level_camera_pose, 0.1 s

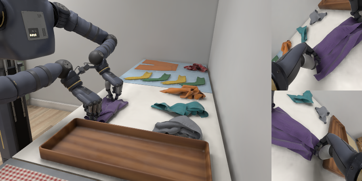R -156 382 716, 3 100 -1, 96 -3 -28, 0, tips 15 39 123, 16 55 124, 7 44 65, -10 41 58, -22 41 53. L -94 382 914, 3 100 -2, -90 4 44, 0, tips 16 -39 123, 17 -54 124, 7 -44 65, -10 -42 58, -22 -40 52. Base. Camera 401, 1 34 94, 100 -4 0
R461595429503600499596497472000t500500500i500500500m500500500r500500500l500500500 L476595479503600498410504544000t500500500i500500500m500500500r500500500l500500500 B500500500

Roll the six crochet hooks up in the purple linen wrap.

R461595429503600499596497472005t500494501i499506501m500499505r500499506l500499503 L476595479503600498410504544005t499508501i499492501m499501508r500502508l501501507
